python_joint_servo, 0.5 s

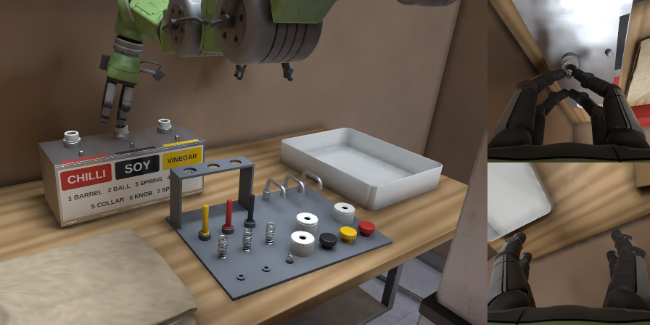R joints 3 69 11 11 144 112 73, 718 -233 257, 0 0 -100, 39 92 0, 126, tips 18 -74 147, 18 74 147, -18 74 147, -18 -74 147. L joints -3 38 33 27 24 -115 22, 684 222 194, 8 23 -97, -95 31 0, 10, tips 19 13 147, 18 -13 147, -18 -7 146, -18 7 146. Torso joints 824. Base. Camera -247 537 501, 74 -55 -39, -57 -82 6
right.servo_j([0.057, 1.209, 0.193, 0.200, 2.507, 1.953, 1.274])
right.gripper.move(0.126)
right.move_thumb(0.018, -0.074, 0.147)
right.move_index(0.018, 0.074, 0.147)
right.move_middle(-0.018, 0.074, 0.147)
right.move_ring(-0.018, -0.074, 0.147)
left.servo_j([-0.058, 0.661, 0.575, 0.467, 0.420, -1.999, 0.382])
left.gripper.move(0.010)
left.move_thumb(0.019, 0.013, 0.147)
left.move_index(0.018, -0.013, 0.147)
left.move_middle(-0.018, -0.007, 0.146)
left.move_ring(-0.018, 0.007, 0.146)
torso.move(0.824)
base.move(0.000, 0.000, 0.000)

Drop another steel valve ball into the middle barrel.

right.servo_j([0.057, 1.209, 0.194, 0.199, 2.507, 1.954, 1.273])
left.servo_j([-0.059, 0.656, 0.578, 0.469, 0.419, -2.000, 0.383])
left.gripper.move(0.021)
left.move_thumb(0.018, 0.021, 0.147)
left.move_index(0.018, -0.020, 0.147)
left.move_middle(-0.018, -0.015, 0.146)
left.move_ring(-0.018, 0.016, 0.146)
